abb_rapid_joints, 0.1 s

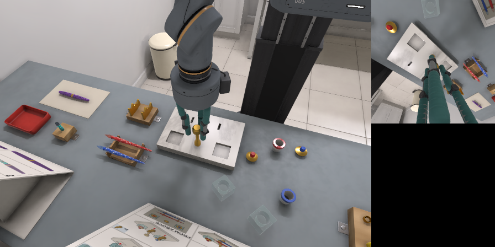R joints 49 -38 51 107 -7 27 -105, 520 -191 99, -1 0 -100, 100 -4 -1, 34. Torso joints 883. Camera 828 -68 571, -54 -27 -80, -37 93 -6
MoveAbsJ [49.3,-38.0,50.5,106.6,-7.1,26.9,-105.4], vmax, fine, tool0;
g_MoveTo 34.5;
Set_torso [882.9];

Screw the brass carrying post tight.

MoveAbsJ [50.7,-40.1,50.8,106.1,-7.7,27.2,-130.4], vmax, fine, tool0;
